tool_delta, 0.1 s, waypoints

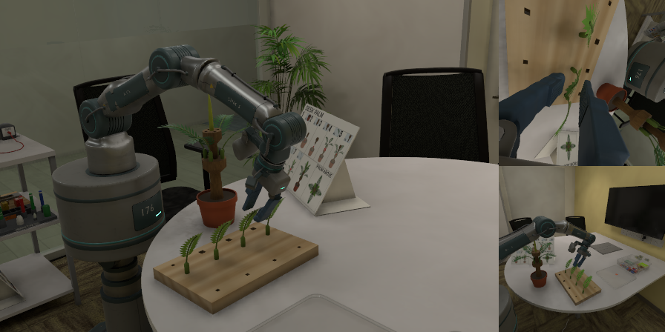R -25 498 1198, -35 86 37, -59 -51 63, 30. Base. Camera 652, -2 31 95, 100 5 0

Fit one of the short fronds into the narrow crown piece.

R500500512500500500500 B501500500
